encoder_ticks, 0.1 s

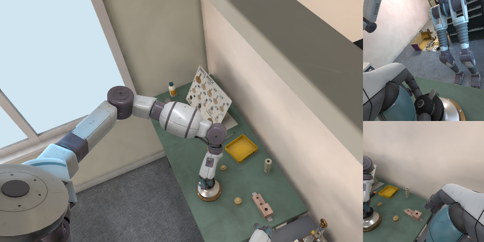R joints 48 57 -22 125 73 -70 40, 595 -194 316, -12 45 -88, 97 26 0, 119, tips 21 -14 152, 30 130 154, 6 130 155. L joints 95 45 -97 87 120 -76 -99, 630 180 104, -1 -1 -100, 68 73 -1, 19, tips 26 -31 133, 25 -84 135, 9 -56 79. Torso joints 513. Camera 399 -511 1438, 15 62 -77, 90 -40 -15
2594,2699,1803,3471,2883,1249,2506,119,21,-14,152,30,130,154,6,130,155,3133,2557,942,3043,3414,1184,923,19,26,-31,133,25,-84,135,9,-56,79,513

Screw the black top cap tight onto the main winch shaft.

2591,2699,1802,3472,2882,1250,2507,119,21,-14,152,30,130,154,6,130,155,3144,2519,928,3020,3393,1095,803,4,26,-52,125,30,-62,124,9,-56,79,514
